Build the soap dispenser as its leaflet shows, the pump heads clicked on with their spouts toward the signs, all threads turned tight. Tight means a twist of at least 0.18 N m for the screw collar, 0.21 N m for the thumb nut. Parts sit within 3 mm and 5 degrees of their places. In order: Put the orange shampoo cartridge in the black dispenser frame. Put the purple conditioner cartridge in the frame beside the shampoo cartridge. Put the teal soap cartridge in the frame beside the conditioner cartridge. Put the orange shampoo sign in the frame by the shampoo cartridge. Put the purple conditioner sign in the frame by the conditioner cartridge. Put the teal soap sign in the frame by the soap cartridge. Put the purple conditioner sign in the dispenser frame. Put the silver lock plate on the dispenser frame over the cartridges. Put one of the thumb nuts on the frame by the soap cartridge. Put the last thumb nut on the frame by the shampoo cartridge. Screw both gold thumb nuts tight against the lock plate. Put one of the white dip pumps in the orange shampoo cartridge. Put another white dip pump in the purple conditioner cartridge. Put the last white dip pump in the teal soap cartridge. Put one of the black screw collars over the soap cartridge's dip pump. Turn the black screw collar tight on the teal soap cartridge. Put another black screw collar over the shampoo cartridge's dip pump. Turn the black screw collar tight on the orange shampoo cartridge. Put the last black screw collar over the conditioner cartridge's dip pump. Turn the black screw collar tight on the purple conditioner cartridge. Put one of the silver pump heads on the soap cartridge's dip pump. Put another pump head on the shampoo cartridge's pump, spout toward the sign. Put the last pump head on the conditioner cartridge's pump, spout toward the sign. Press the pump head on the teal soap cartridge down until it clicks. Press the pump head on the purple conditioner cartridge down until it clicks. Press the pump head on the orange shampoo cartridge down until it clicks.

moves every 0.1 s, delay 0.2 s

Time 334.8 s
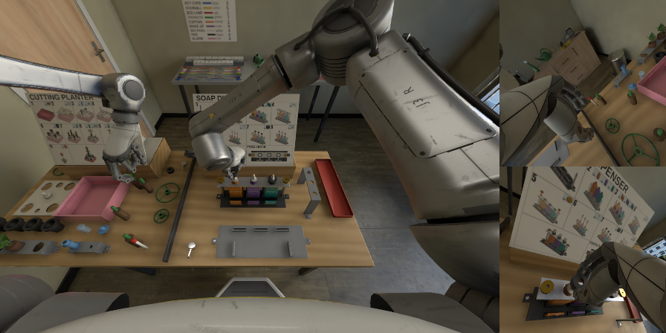C550 R484624346500600500542500591028t515528634i526572635m506571635r489547560e540519329 L408603333501600500523500597050t513483634i525416636m506416635r489457571e374513299 E500550

Rt500520494
Rt500520494
R502499499501500501500t500520495
R503499498502500503500t500520495
R503502497502499503500t499520494
R502505498t499520494
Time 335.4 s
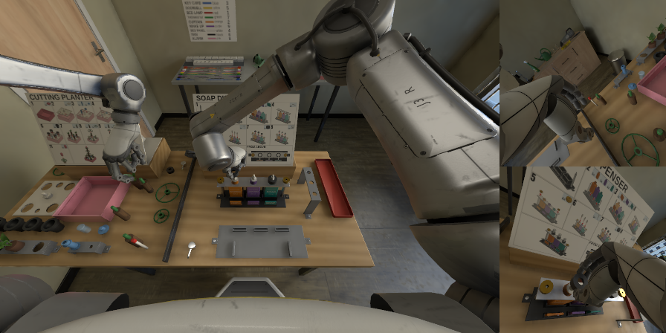C550 R485624346500600500542500591028t515528634i526572635m506571635r489547560e540519329 L408603333501600500523500597050t513483634i525416636m506416635r489457571e374513298 E500550

R501509499t499520494
R501512499t499520494
R501513499t499520494
R501512499t499520494
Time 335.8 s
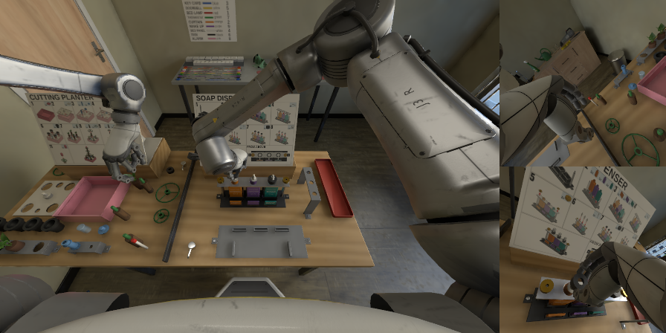C550 R485626346497600502541500591028t515528634i526572635m506571635r489547560e541520330 L408603333501600500523500597050t513483634i525416636m506416635r489457571e373513299 E500550

R501510499t499520494
R501508498t499520494
R501506498t499520494
Rt499520495
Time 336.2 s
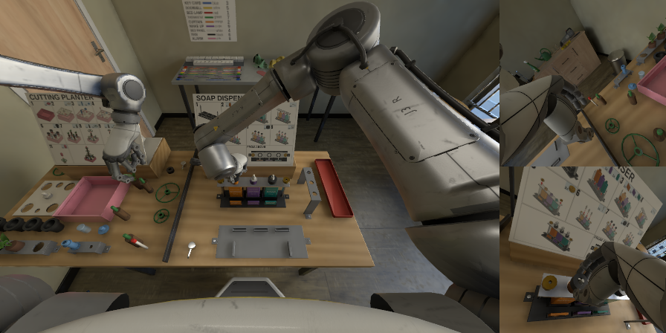C550 R485632346497600502541500591028t515528634i526572635m506571635r489547560e540524330 L408603333501600500523500597050t513483634i525416636m506416635r489457571e374512298 E500550

Rt499520495
Rt499520495
Rt499520494
R501499499t499520494i498489497
Rt499520494
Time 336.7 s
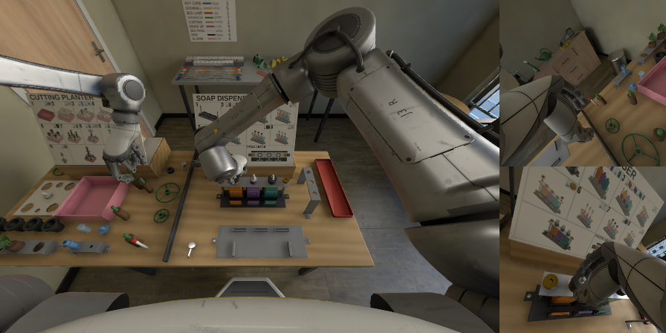C550 R485633346497600502541500591028t515528634i526572635m506571635r489547560e539525331 L408603333501600500523500597050t513483634i525416636m506416635r489457571e374513299 E500550

Rt499520494
R501500499t499520494
R501499499t499520495m501492497
Rt498520495
Rt498520495
Rt498520494
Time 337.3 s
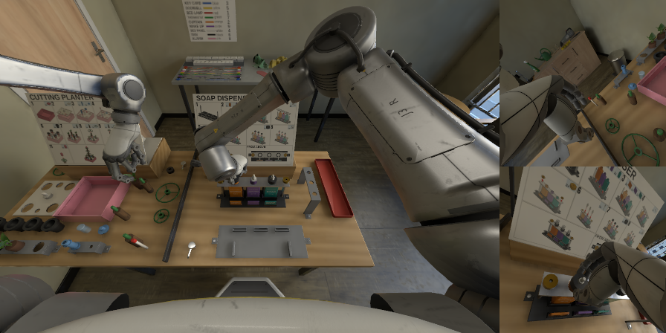C550 R485633346497600502541500591028t515528634i525572635m507571635r489547560e539525330 L408603333501600500523500597050t513483634i525416636m506416635r489457571e374513299 E500550

R501500499500503500500t498520494
R501501498500512500500t498520494
R501502498500523500500t498519495
R501501498500537500500t498519495
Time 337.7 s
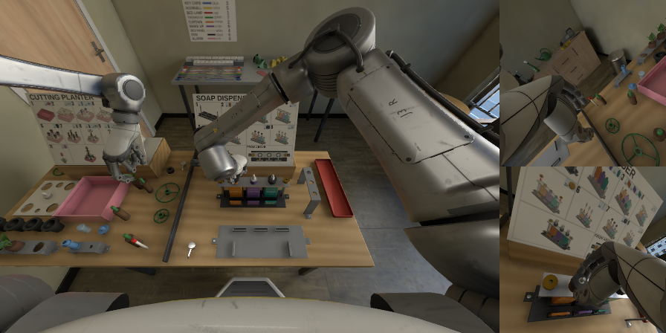C550 R485633346497600502545500589028t515528634i525572635m507571635r489547560e539525330 L408603333501600500523500597050t513483634i525416636m506416635r489457571e373513299 E500550

R500501498500548501500t498519495m499493498
R499501498500553500500t498519495
R499500498500554500500t498519495
R499500499500554500500t498519495
